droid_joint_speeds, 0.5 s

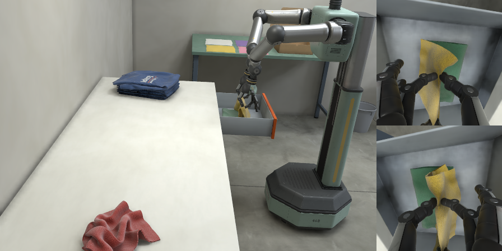R joints 90 17 -126 98 -53 -14 -10, 501 -95 779, 15 -1 -99, -99 1 -15, 4, tips 0 -12 144, 23 77 145, 0 10 144, -23 87 142. L joints 90 14 -126 97 -53 -13 -9, 506 75 783, 16 1 -99, 99 0 16, 2, tips 0 9 144, 23 -77 145, 0 -10 144, -23 -78 145. Torso joints 760. Base. Camera 810 2281 1625, 1 -91 -41, -100 -3 5

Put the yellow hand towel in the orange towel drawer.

[-0.24, -0.13, 0.08, -0.63, 0.00, 0.31, -0.37, 1.00, 0.000, 0.000, 0.000, 0.000, 0.000, 0.000, 0.000, 0.000, 0.000, 0.000, 0.000, 0.000, -0.23, -0.13, 0.04, -0.65, 0.02, 0.33, -0.38, 1.00, 0.000, 0.000, 0.000, 0.000, 0.000, 0.000, 0.000, 0.000, 0.000, 0.000, 0.000, 0.000, 0.000, 0.000, 0.000, 0.000]
